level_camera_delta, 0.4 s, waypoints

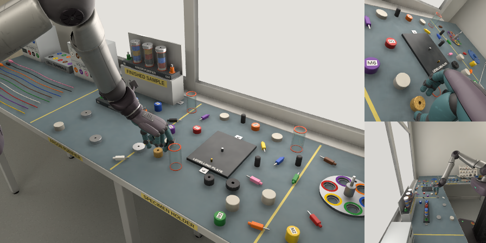R -102 626 819, 0 100 0, 98 0 -18, 38, tips 15 20 124, 24 74 125, 6 74 125, -10 40 66, -21 39 60. Base. Camera 665, -2 55 84, 100 4 0

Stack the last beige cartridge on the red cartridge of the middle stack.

R500521501500500500487t500507500i500493500m500493500r500500500l500500500 B500500500
